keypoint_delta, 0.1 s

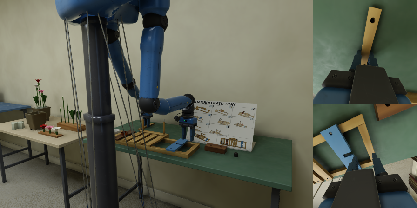R 176 413 1217, 0 100 0, 75 0 -66, 44. L -94 490 1792, 0 100 1, 85 1 -53, 23. Base. Camera 1306, 0 17 99, 100 2 0

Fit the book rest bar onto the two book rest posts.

R500500500 L501475495480501511520501490 B500500500
